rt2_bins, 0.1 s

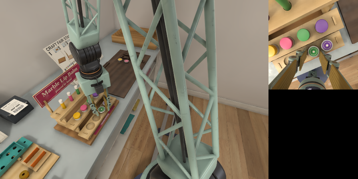R 499 28 875, 0 0 -100, -6 -100 0, 48. Base. Head -38 44. Camera 45 160 1443, 57 -44 -70, -61 -79 0

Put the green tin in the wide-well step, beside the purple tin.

0 128 128 130 128 128 128 175 128 128 128 128 128
